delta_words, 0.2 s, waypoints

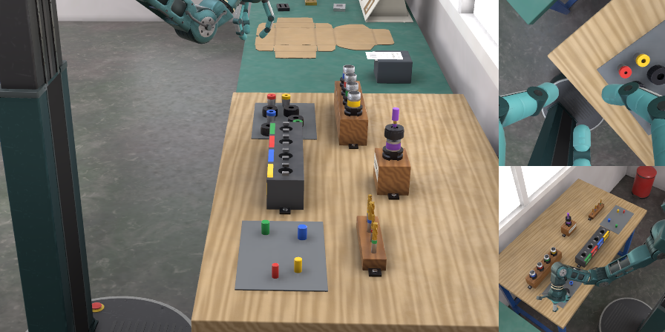R -1 650 2277, 0 100 0, 33 0 -95, 48, tips 0 -35 153, 27 16 153, -27 16 153. Base. Camera 849, 0 42 91, 100 1 0

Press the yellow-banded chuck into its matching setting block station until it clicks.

R right 25 down 6 near 28 cw 9 close 27t500508497i491494496m509494496
